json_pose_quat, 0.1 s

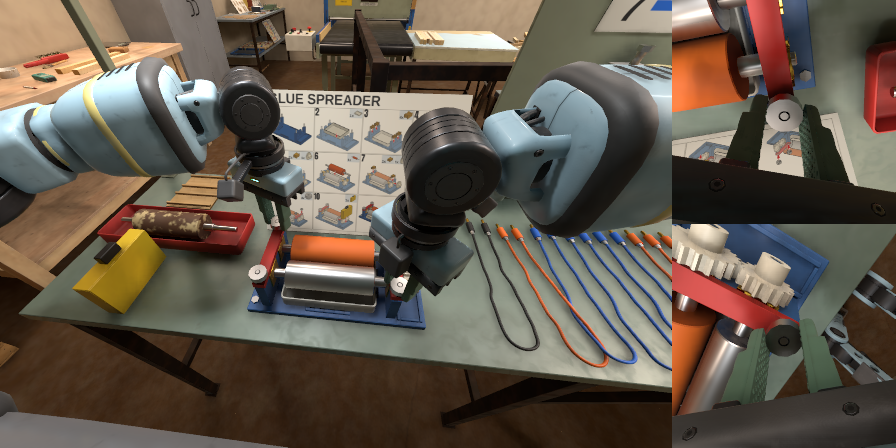R 402 -68 107, 0 -1 -100, -74 -67 0, 26. L 516 150 107, 0 0 -100, 40 92 1, 27. Base. Head 6 46. Camera 206 8 428, 69 7 -72, 10 -100 0
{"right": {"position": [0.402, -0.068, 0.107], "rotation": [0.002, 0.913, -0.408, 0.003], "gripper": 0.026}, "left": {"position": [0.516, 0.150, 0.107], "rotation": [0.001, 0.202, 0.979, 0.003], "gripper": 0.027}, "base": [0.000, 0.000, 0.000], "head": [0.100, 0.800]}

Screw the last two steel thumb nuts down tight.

{"right": {"position": [0.402, -0.069, 0.107], "rotation": [-0.004, 0.845, -0.535, 0.005], "gripper": 0.041}, "left": {"position": [0.515, 0.149, 0.107], "rotation": [-0.004, 0.340, 0.940, 0.005], "gripper": 0.042}}
